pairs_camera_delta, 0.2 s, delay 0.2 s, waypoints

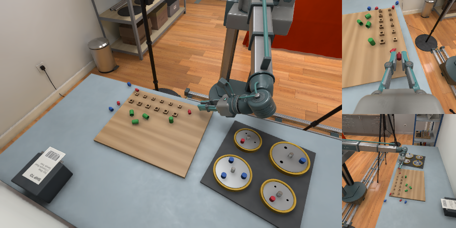R 128 -33 776, -69 -1 73, 56 -64 52, 11. Base. Camera 633, -7 -66 -75

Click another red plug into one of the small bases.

position x=+49 y=+66 z=-76 rotation rx=-13.4 ry=+23.0 rz=+1.8 grip=-11 | base forward=+0 left=+1 turn_left=+0.0
